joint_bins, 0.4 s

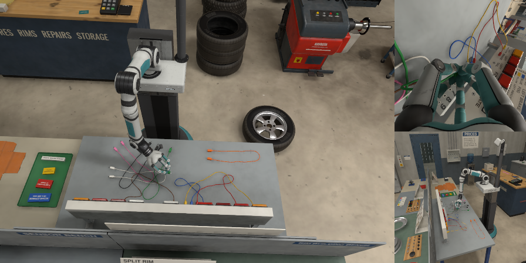R joints 5 62 113 -67 -53 41, 567 140 943, 42 70 -58, 75 10 66, 5, tips 0 -16 145, 7 -6 141, 5 5 140, -5 7 141, -15 2 143. Torso joints 895. Base. Camera 1223 288 2393, -55 1 -84, -4 100 4

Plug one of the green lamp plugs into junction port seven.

113 129 134 206 124 119 12 128 128 127 127 129 127 127 127 127 129 127 126 129 128 126 128 128 128 128
